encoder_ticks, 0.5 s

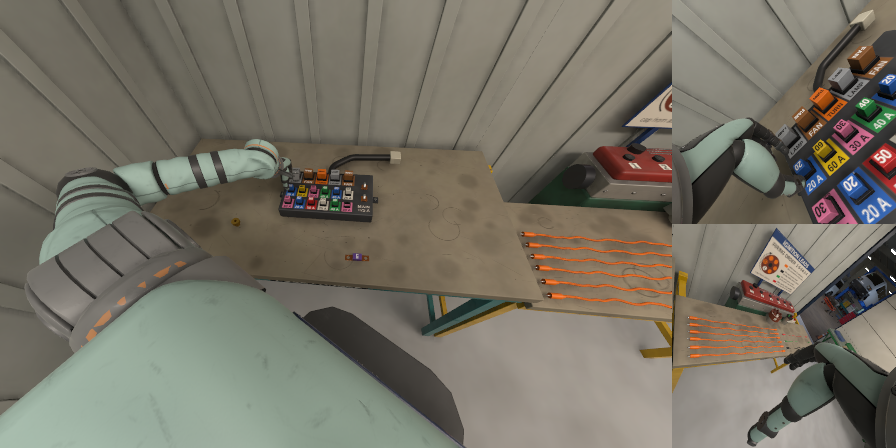R joints 37 136 -33 118 -91 60 -152, 356 -471 398, 0 0 -100, 91 -42 0, 81, tips 13 -10 103, 18 89 104, 3 90 105. L joints -3 75 -14 114 52 -73 90, 395 470 83, 4 1 -100, -86 -51 -4, 21, tips 13 -16 104, 13 -62 106, 6 -36 62. Torso joints 360. Base. Camera 65 42 599, 45 33 -83, 57 -82 -2
2466,3600,1671,3391,1017,2734,314,81,13,-10,103,18,89,104,3,90,105,2017,2902,1893,3347,2645,1222,3068,21,13,-16,104,13,-62,106,6,-36,62,360,0,0,2048

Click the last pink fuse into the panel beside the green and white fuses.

2466,3600,1671,3391,1017,2734,314,81,13,-10,103,18,89,104,3,90,105,2012,2956,1933,3381,2715,1196,3083,21,13,-16,104,13,-62,106,5,-36,63,360,0,0,2048
